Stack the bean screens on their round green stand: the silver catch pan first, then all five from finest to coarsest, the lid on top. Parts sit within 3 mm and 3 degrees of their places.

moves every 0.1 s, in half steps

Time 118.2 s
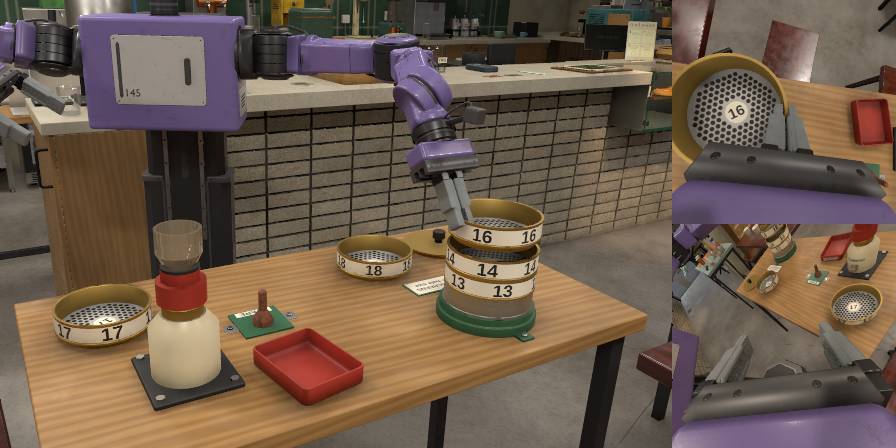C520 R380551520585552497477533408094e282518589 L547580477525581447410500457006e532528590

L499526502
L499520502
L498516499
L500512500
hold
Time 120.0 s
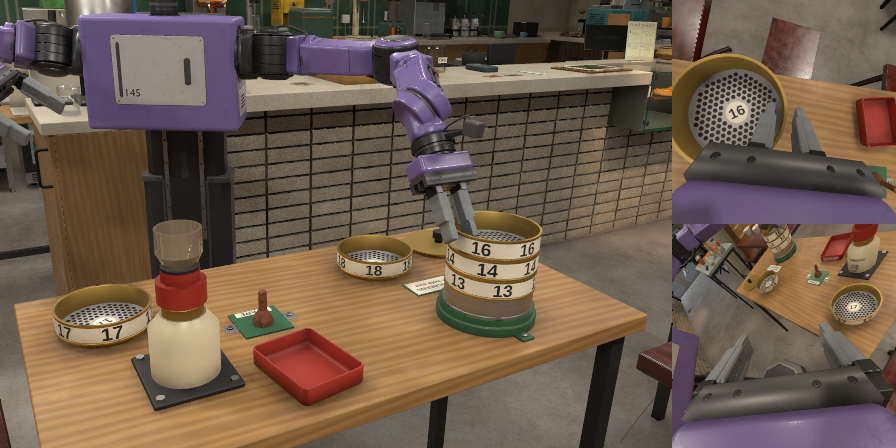C520 R380551520585552497477533408094e282518589 L548583478525581447410500457025e532529590

L481430499500502500500
L460422497500504500500
L425438494500508500500
L393466492500512500500
L372498492500514500500
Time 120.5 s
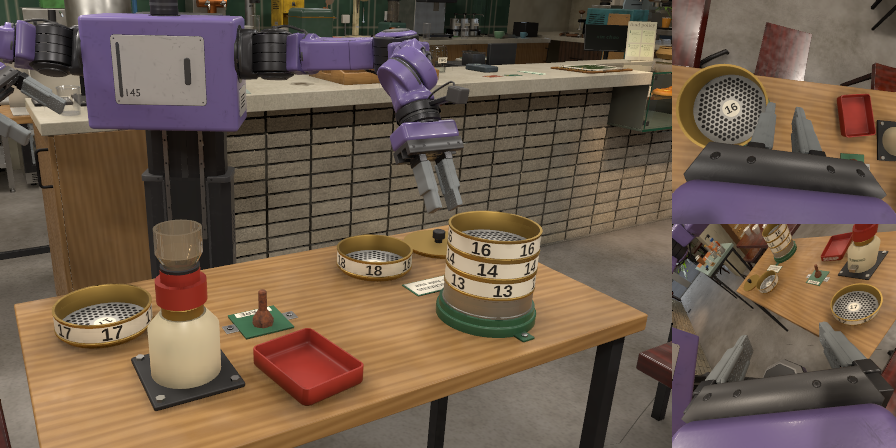C520 R380551520585552497477533408094e282518589 L538571477524581446408500460025e532525590

L362520490500516500500e489508478
L361532492500516500500e486508475
L359538491500518500500e481510467
L359538491498518499500
L359538491500518500500
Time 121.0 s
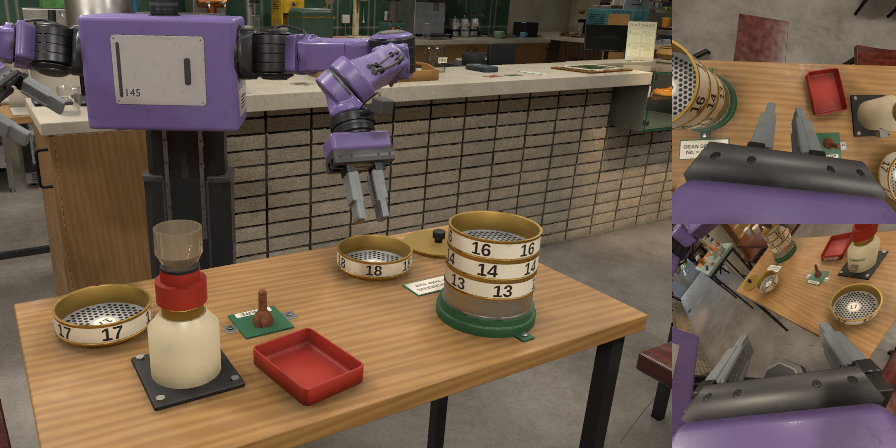C520 R380551520585552497477533408094e282518589 L510577475518581444404501471025e529526585

L359538491500516500500
L359538491500516500500
L359538491500516500500
L359538491499516502500
L359538491499516502500
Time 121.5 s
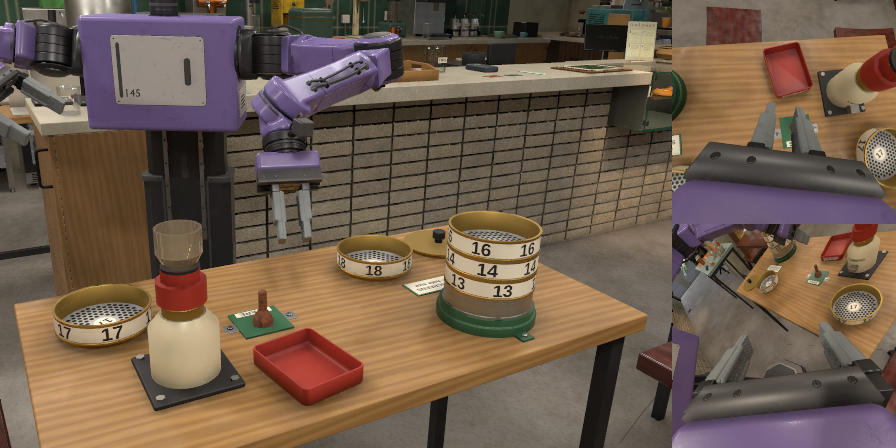C520 R380551520585552497477533408094e282518589 L482584473511581442402501482025e521527575

L359538491497518501500
L359538491498518499500e438522445
L359538491498518499500
L359538491500516500500
L361538492500516500500
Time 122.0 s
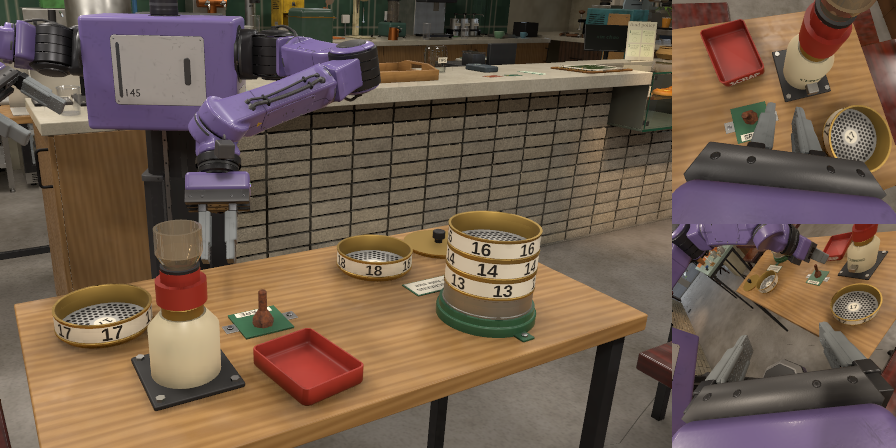C520 R380551520585552497477533408094e282518589 L454592471505580440400501494025e508530563

L366540492500516500500
L376542494499516502500
L405544496499512502500
L436538498
L466528499
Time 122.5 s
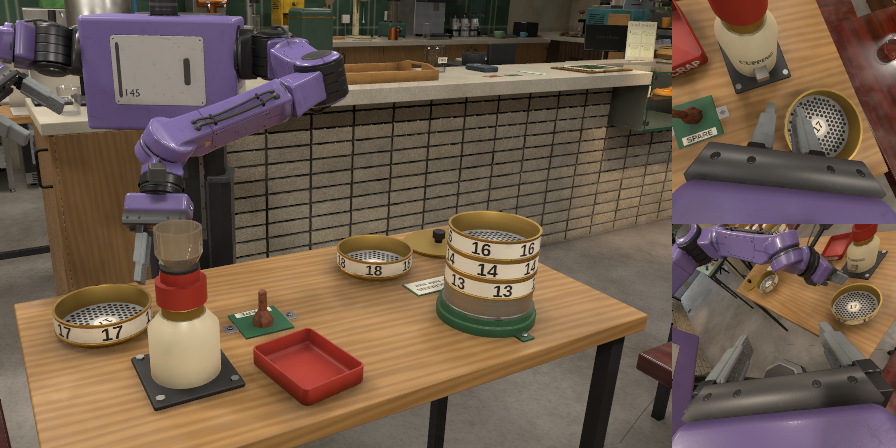C520 R379551520585552497477533408094e282518589 L431601470499580440400500503025e493535556

L486514499498502499500
hold
hold
hold
L499516502
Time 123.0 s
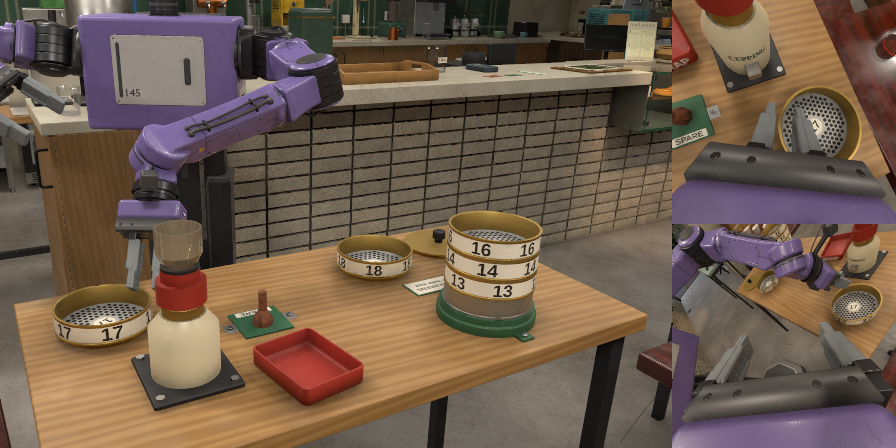C520 R379551520585552497477533408094e282518589 L429602470499580440400501504025e491536555

L502534501
L502548501502500501500
L502548501
L500540500
L500530500
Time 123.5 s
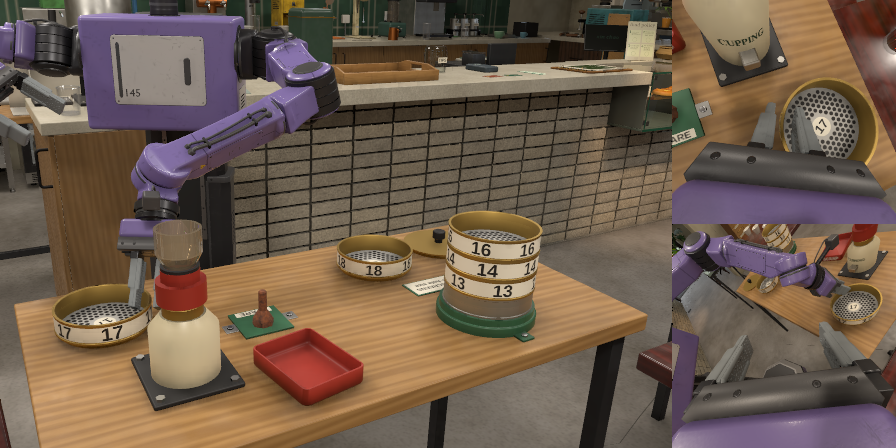C520 R379551520585552497477533408094e282518589 L429611470498580441400501503025e490540555

L500518500
hold
hold
L500500500500500500475
hold
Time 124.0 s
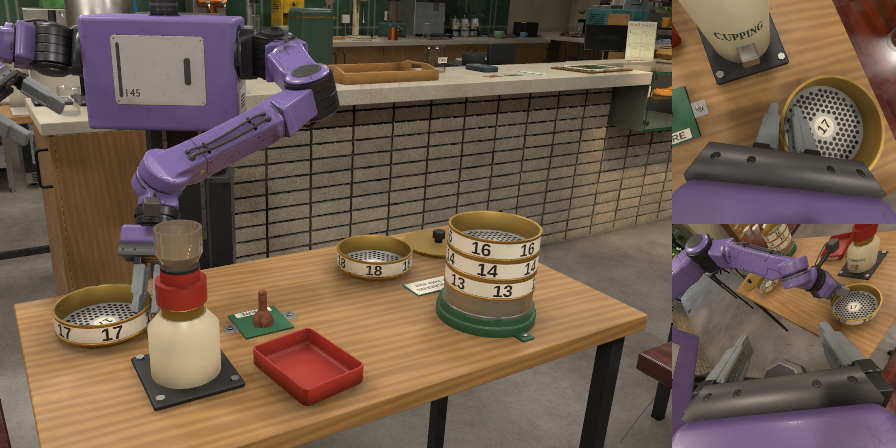C520 R379551520585552497477533408094e282518589 L429613470498580441400501503006e489541555

hold
hold
L500496500
L500480500
L500462500
L500448500
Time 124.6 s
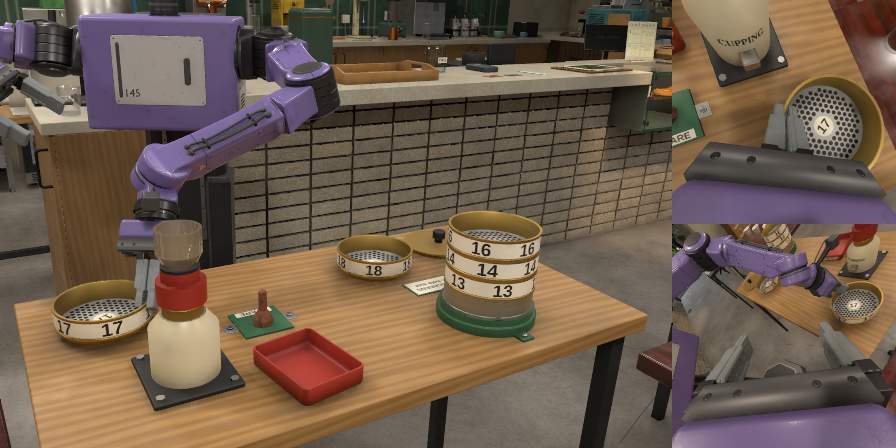C520 R379551520585552497477533408094e282518589 L429609470499580441400501504006e490540555

L501448503499500502500
L502462501
hold
L500492500
hold
hold
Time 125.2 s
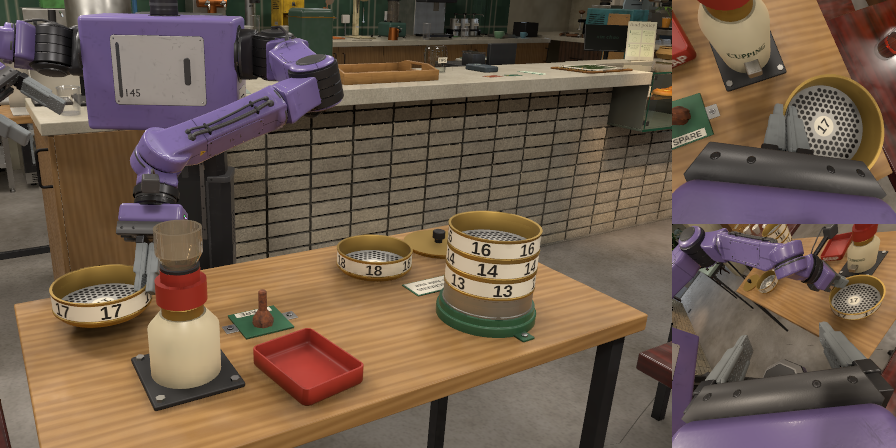C520 R379551520585552497477533408094e282518589 L429604470498580440400501504006e491537555

L517488511499498502500
L541476523499494502500
L571460537499490502500
L597448549500486500500
L613438556500482500500
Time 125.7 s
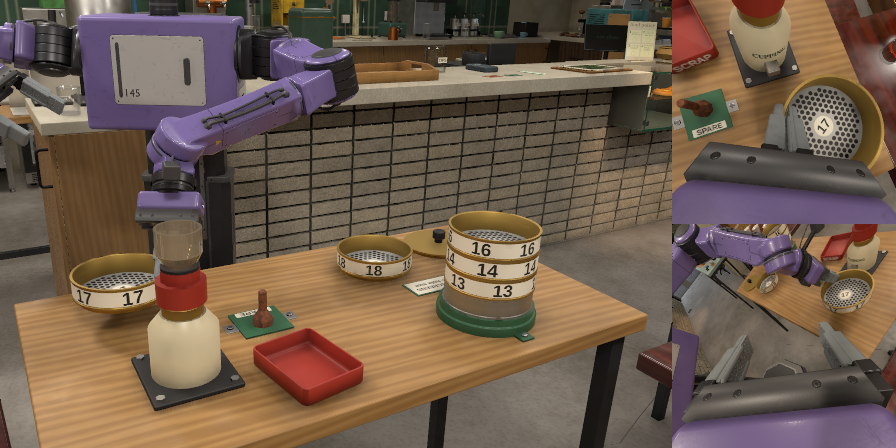C520 R379551520585552497477533408094e282518589 L438599474500580440400500499006e500533559

L620434561502480501500
L622434561502480501500e598468573
L624434562502480501500e593476580
L626434563500480500500
L626434563500480500500
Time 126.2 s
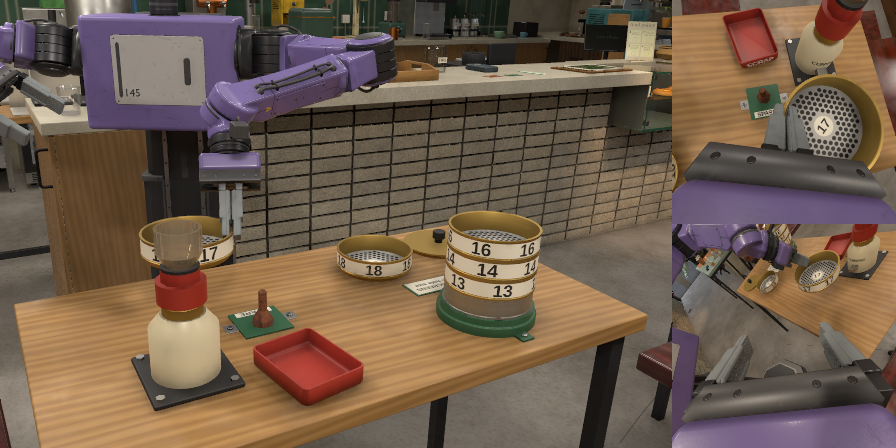C520 R379551520585552497477533408094e282518589 L462586486508580441401500486006e520526574

L626436561500480500500
L628438557502480501500
L633442551502478501500
L637446544501478503500
L643454535499478502500
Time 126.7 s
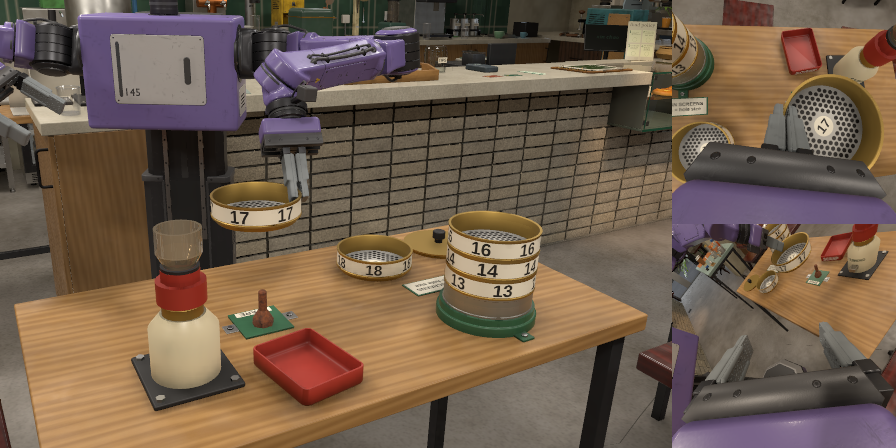C520 R379551520585552497477533408094e282517589 L488574497516580443404500473006e533524593

L645458530500478500500
L648464522500478500500
L651470515500478500500
L652476507500478500500
L653482501500478500500
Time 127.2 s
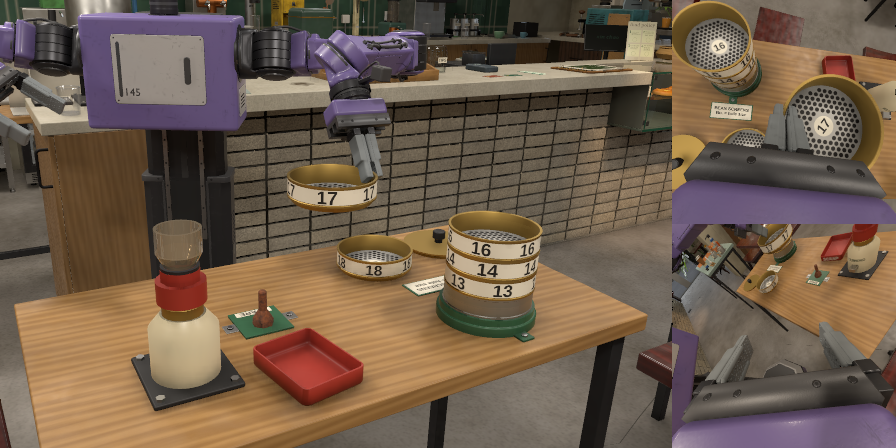C520 R380551520585552497477533408094e282517589 L518567501524581446409500459006e538527608

L653488494500478500500
L653492490500478500500
L652492485500478500500
L650492485500478500500
L650494485498478499500
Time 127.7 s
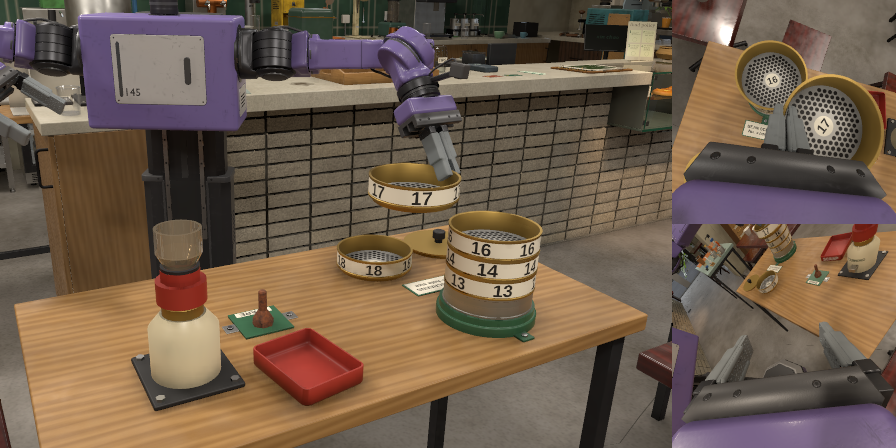C520 R380551520585552497477533408094e282517589 L549565499532581451416500446006e539527610

L647500483498480499500
L635512485498482499500
L615524488498484499500
L576534492e494506476
L540538497498494499500e497510486
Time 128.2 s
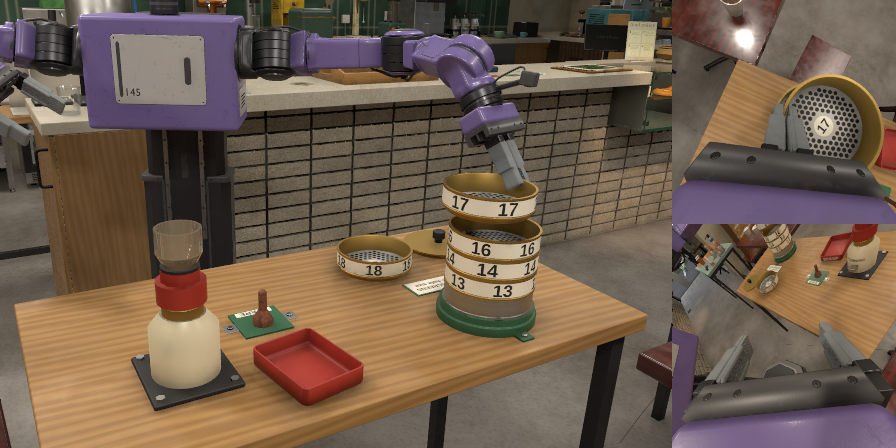C520 R380551520585552497477533408094e282517589 L574569496538581455423500436006e537526604

L513534499e500512496
L500528500
L498522499
L498518499
L498514499
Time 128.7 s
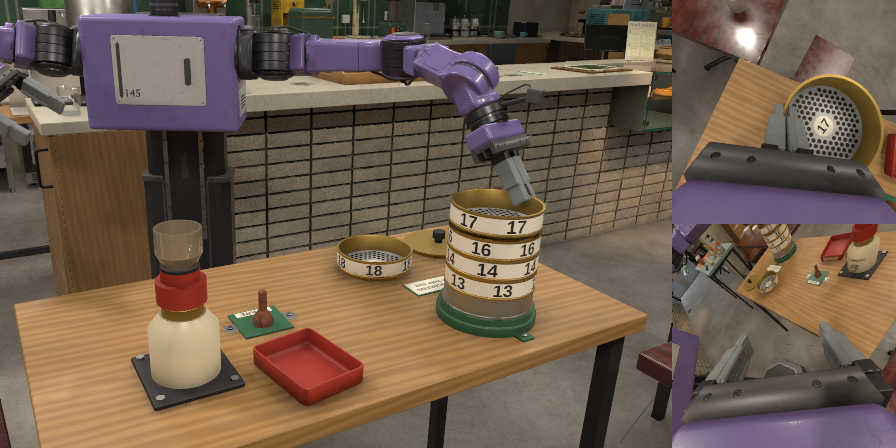C520 R380551520585552497477533408094e282518589 L576575496538581455424500435006e537528603

hold
hold
hold
hold
L500500500500500500519
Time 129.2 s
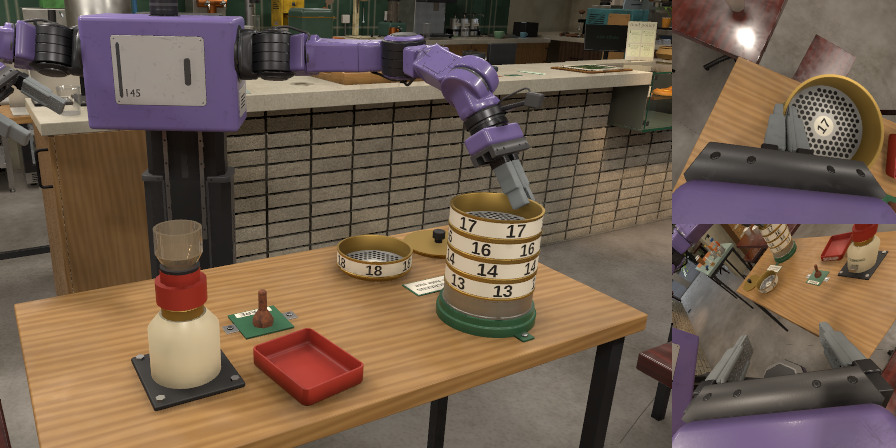C520 R380551520585552497477533408094e282518589 L576576496538581455424500435008e537528603

hold
hold
hold
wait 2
L499476502
L497454503
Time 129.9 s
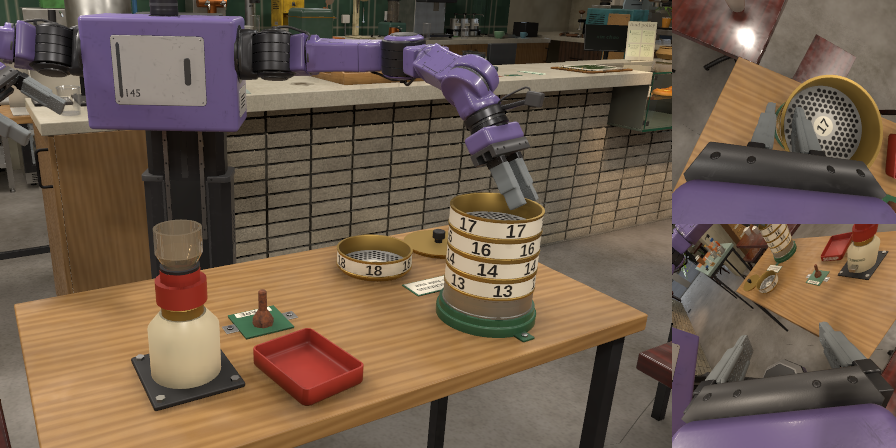C520 R380551520585552497477533408094e282518589 L576574496538581455424500435025e537528603

L489430513500502500500
L474426528500506500500
L449448553502512501500
L428480577502518501500
L414516591502522501500
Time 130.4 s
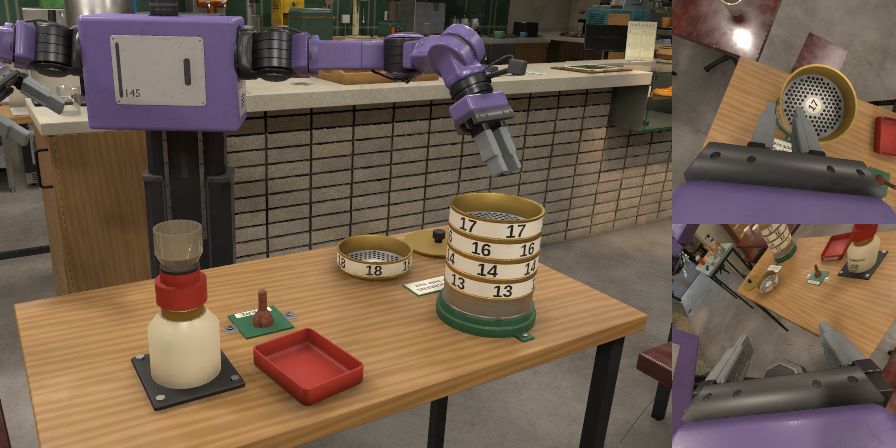C520 R379551520585552497477533408094e282518589 L568564505535581453420500440025e539528611

L408538597502524501500
L405550598504524501500
L402556599503524503500e493536609
L403562597503524503500
L406570596503524503500
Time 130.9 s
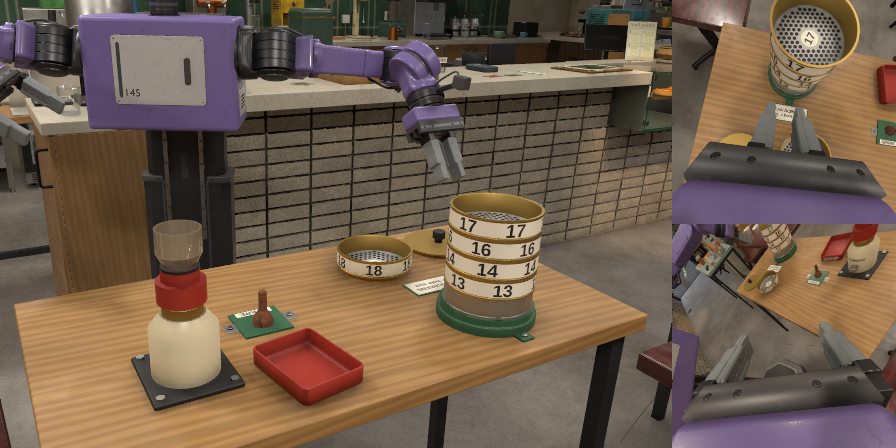C520 R380551520585552497477533408094e282518589 L549574524527582449411500454025e539536634

L416584587504522501500
L427598576504518501500
L445614556504514501500
L462618536
L478604522501506503500
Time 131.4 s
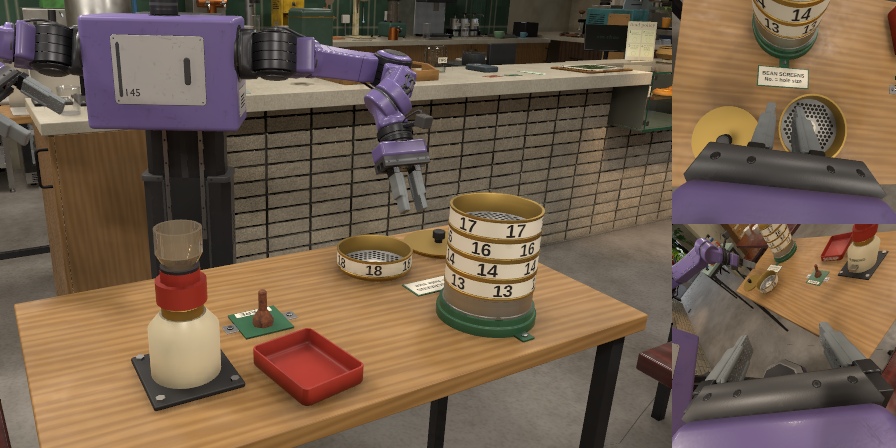C520 R379551520585552497477533408094e282518589 L537594536521583448407501464025e535541648

L489580511
L496546505
L497522501
hold
L500502500
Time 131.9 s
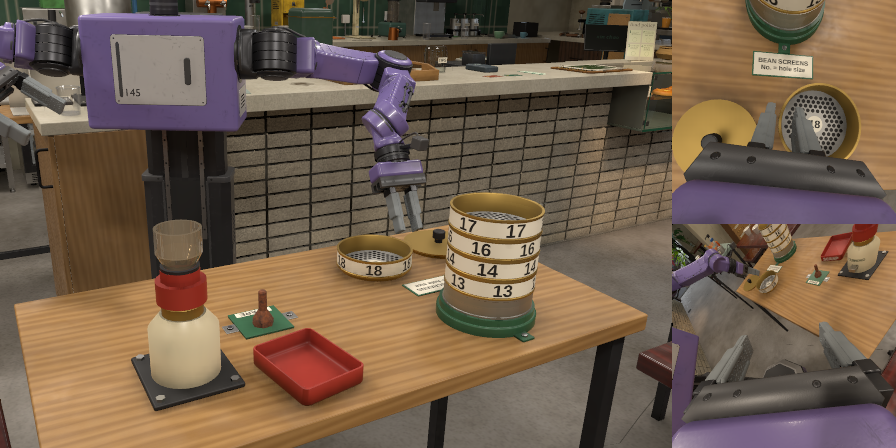C520 R379551520585552497477533408094e282518589 L536603537520583447406500465025e535542648

hold
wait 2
L500516500
L500534500
L500546500
L500550500
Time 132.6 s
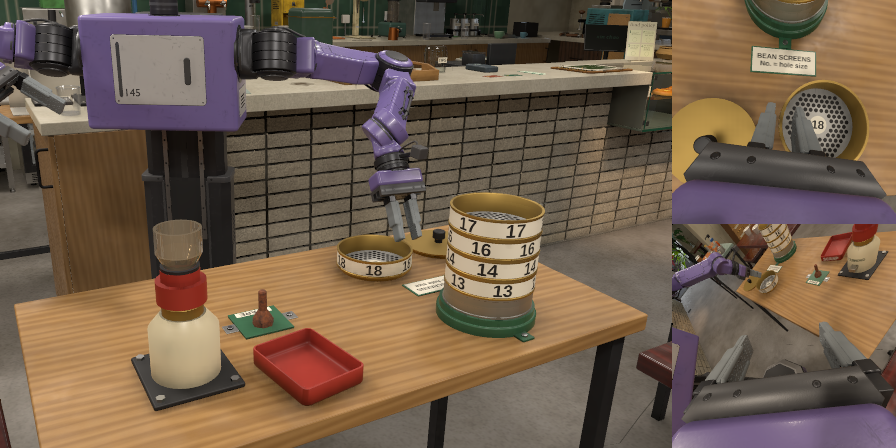C520 R379551520585552497477533408094e282518589 L536608537520583447406500465025e536542647

L500540500
L500530500
hold
L499508502
hold
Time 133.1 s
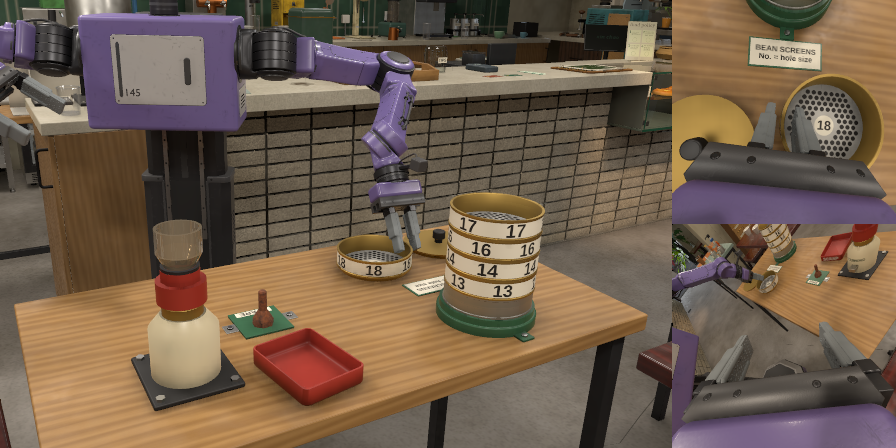C520 R380551520585552497477533408094e282518589 L536613537520583447406500465025e536542646

L500500500500500500475
L500500500
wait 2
L500496500
L500480500
L500462500
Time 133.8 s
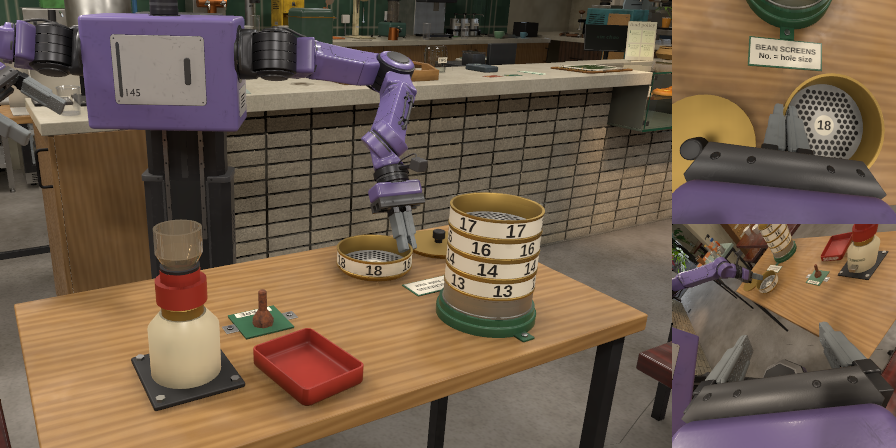C520 R380551520585552497477533408094e282518589 L536612537520583448406500465006e536542646

L500450500
L499450502
L497464501
hold
L500492500
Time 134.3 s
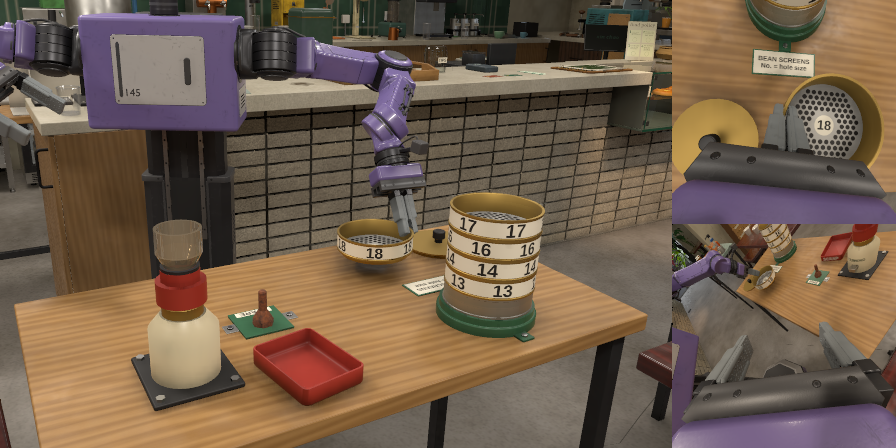C520 R380551520585552497477533408094e282518589 L536604537520583448406500465006e535542648

hold
hold
L500476500
L500452500
L501416496
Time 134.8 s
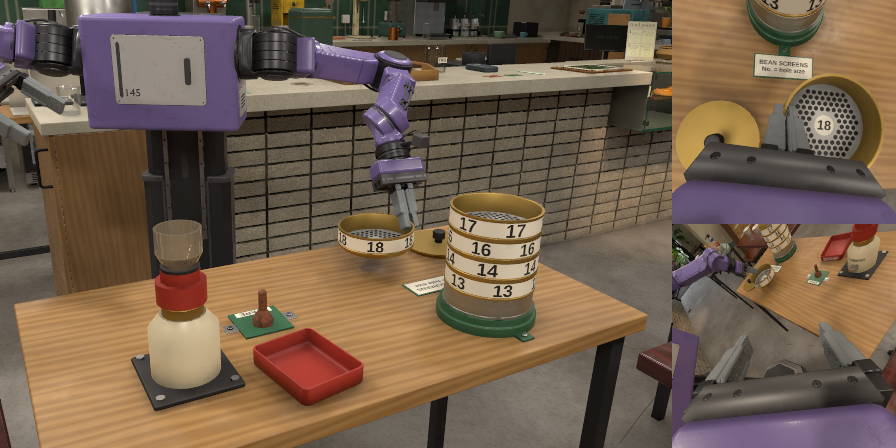C520 R380551520585552497477533408094e282518589 L537600537520583448406500465006e535542648

L505392493498498499500
L515374484498496499500
L523368475499492502500
L537370461499490502500
L546376449499486502500
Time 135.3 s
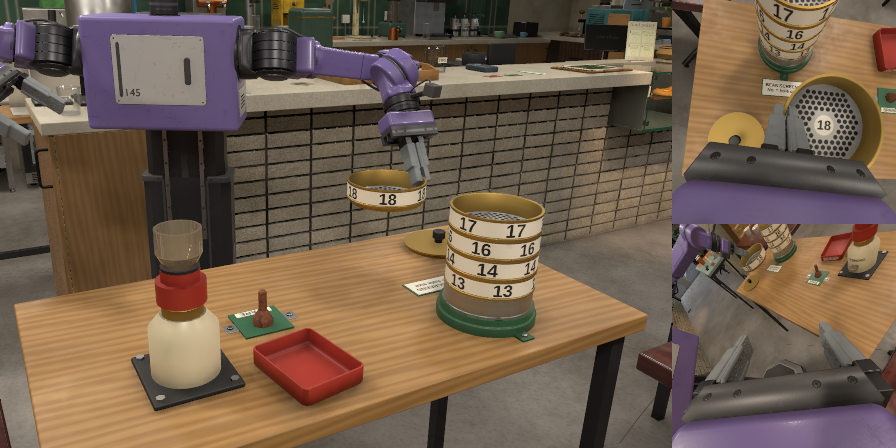C520 R380551520585552497477533408094e282518589 L541575533522583448408500461006e536540646

L557386439500484500500
L564394431500482500500
L573406424498482499500
L580420418497480501500
L588442410497478501500
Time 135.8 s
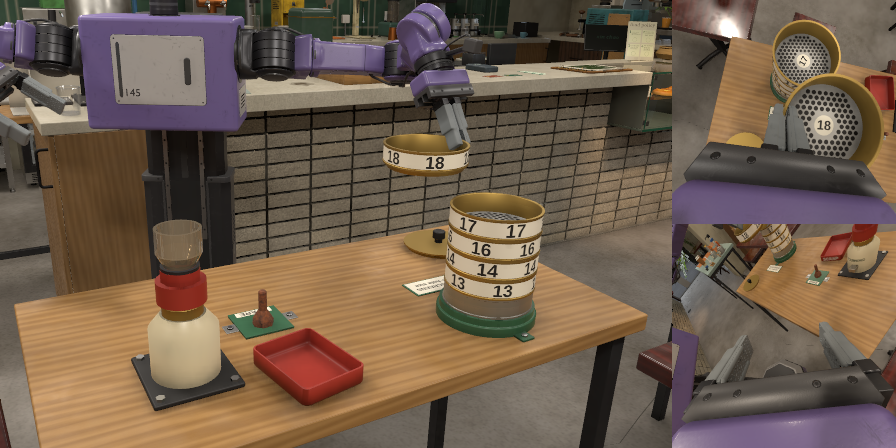C520 R380551520585552497477533408094e282518589 L555556518528583452413500450006e540533628

L592466403497476501500
L595494402498474499500
L592518405498476499500
L579540420499478497500
L560552440498484499500
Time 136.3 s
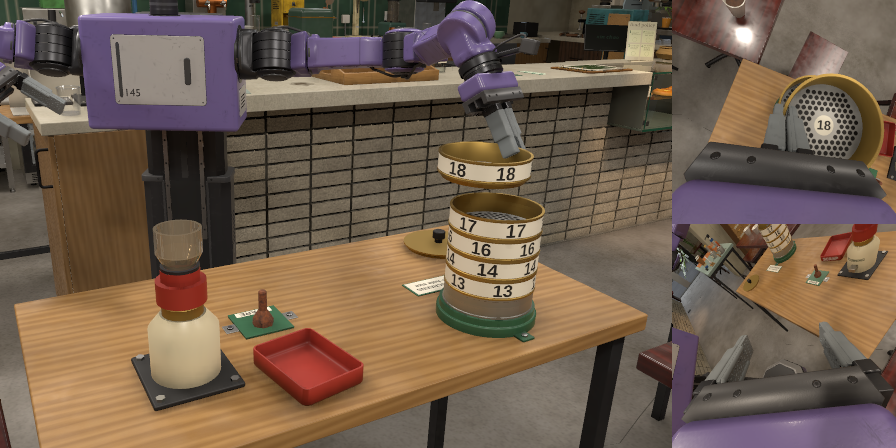C520 R380551520585552497477533408094e282518589 L573557500535583457423499436006e538526606

L537554465
L519546484
L508536497
L502528501
L499522502
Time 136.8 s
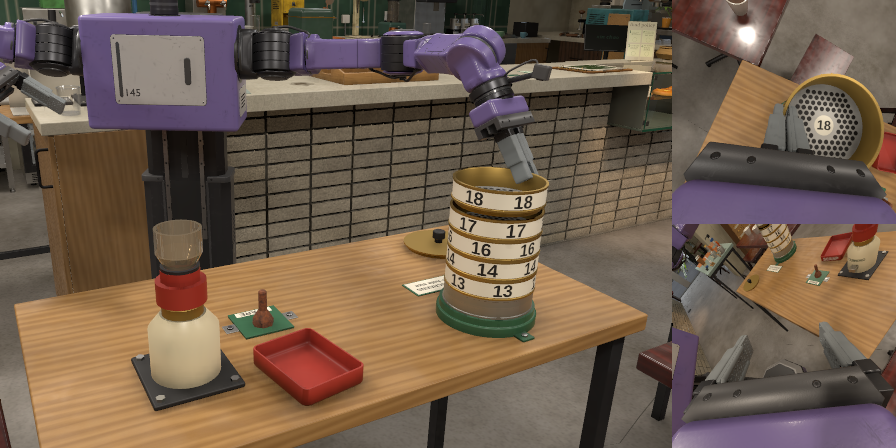C520 R380551520585552497477533408094e282518589 L576566496536583457425499434006e537526601

L500518500
L500512500
hold
hold
hold
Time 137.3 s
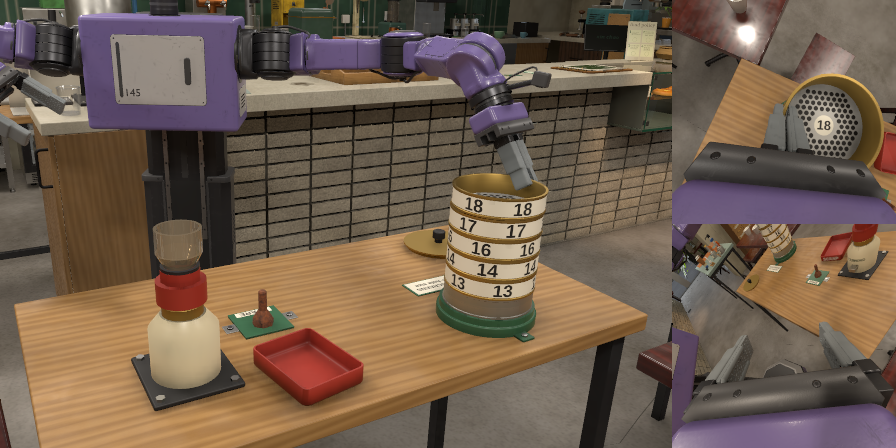C520 R380551520585552497477533408094e282518589 L576568496536583457425499434006e537526601

L497500501500500500519
hold
L499500502
hold
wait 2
L500478500
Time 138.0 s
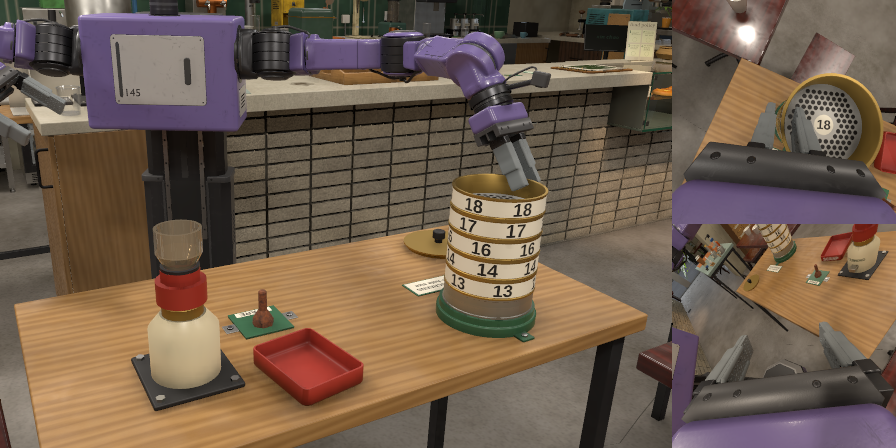C520 R380551520585552497477533408094e282518589 L576568496536583457425499434025e537526601

L499452502
L497424507
L492412520500498500500
L485434543500496500500
L479470569501494498521
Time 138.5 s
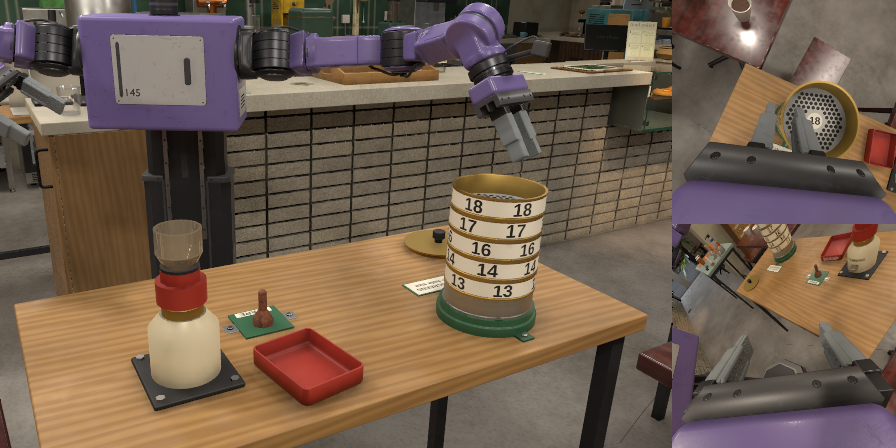C520 R379551520585552497477533408094e282518589 L575555499536583457425499434025e537524603

L475522591501492498500
L469558604500492500500
L467582610500490500500
L465592611500490500479e505542616
L465596611502492501500e496534613
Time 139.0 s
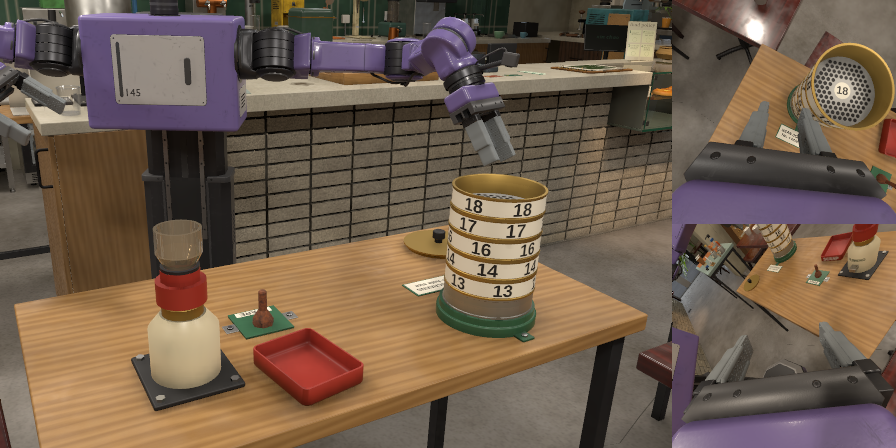C520 R380551520585552497477533408094e282518589 L569564519540582459429500430027e540532624

L465596611502492501500
L466596611502492501500
L465596611500490500500
L465596609500492500500
L466596607500492500500
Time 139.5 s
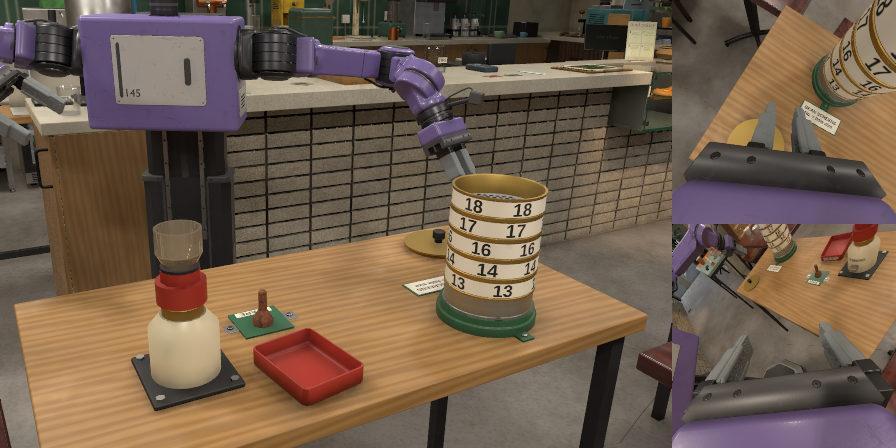C520 R380551520585552497477533408094e282518589 L563584540543582462433500425025e537538645

L467596603502492501500
L469594593502492501521
L476580572
L483562547
L492540525500498500500
